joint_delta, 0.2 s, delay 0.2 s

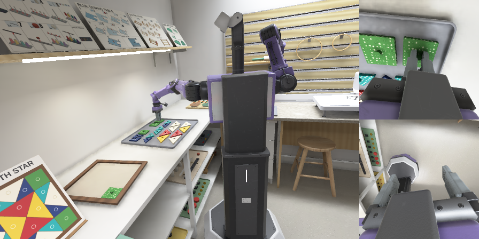R joints 162 -13 -27 98 45 -86 -4, 474 -346 323, 0 0 -100, 0 -100 0, 94. L joints 93 22 -49 36 76 -82 42, 557 603 30, 0 0 -100, 92 -38 0, 12. Torso joints 709. Base. Camera -1068 179 564, 94 14 -32, 11 -99 -11

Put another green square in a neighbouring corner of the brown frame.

R500500500501500501499500 L575446448634528501439488 B500500500
